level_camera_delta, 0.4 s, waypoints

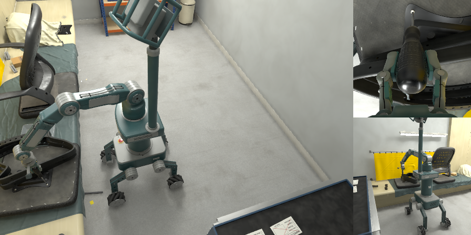R -714 1296 652, 0 100 1, -93 0 -38, 31. Base. Camera 1569, 7 75 65, 100 -9 0

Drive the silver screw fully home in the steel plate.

R500500501500395499469 B500500500
